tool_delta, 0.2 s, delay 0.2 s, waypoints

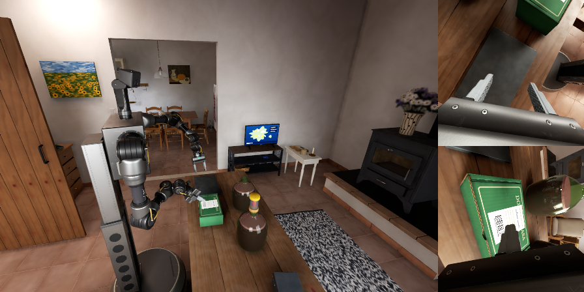R -107 809 1037, 68 68 27, 67 -73 16, 0. L -156 778 1389, 19 92 -35, -88 1 -47, 75. Base. Camera 930, 0 37 93, 100 0 0

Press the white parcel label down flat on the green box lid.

R491540561509493496501 L500500500500500500500 B500500500
